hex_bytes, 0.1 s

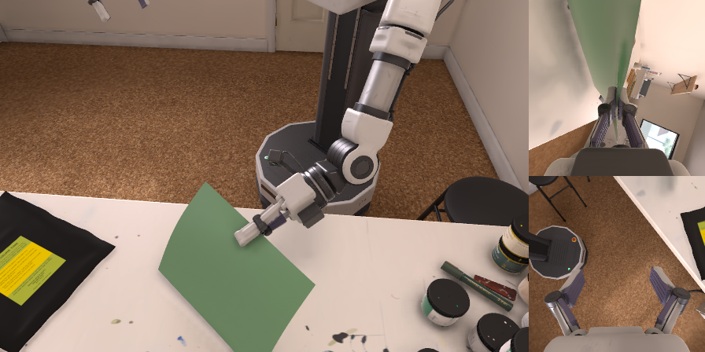R -323 367 876, 40 84 -37, -65 -3 -76, 96. L -33 520 353, -81 41 -42, -31 -91 -28, 1. Camera 1428, 0 73 69, 100 1 0

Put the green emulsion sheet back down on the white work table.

8008008008008008000008176DD8518C882D81BFFF
